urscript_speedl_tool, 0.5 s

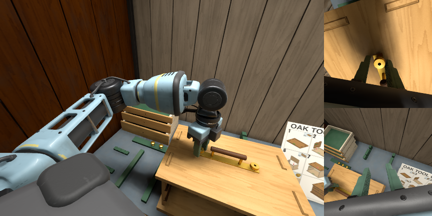R 454 68 339, -13 72 68, 98 0 19, 34. L 133 349 302, 1 100 -1, 77 0 64, 33. Base. Head 37 31. Camera 601, 0 51 86, 100 0 0

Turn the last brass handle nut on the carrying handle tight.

speedl(in_tool([0.000, 0.000, 0.000, 0.00, 0.00, 0.00]), a=5) # right
rq_move(176) # right
speedl(in_tool([0.005, 0.004, 0.000, 0.00, 0.00, 0.01]), a=5) # left
rq_move(253) # left
set_base([0.000, 0.000, 0.000])
set_head([0.00, 0.00])
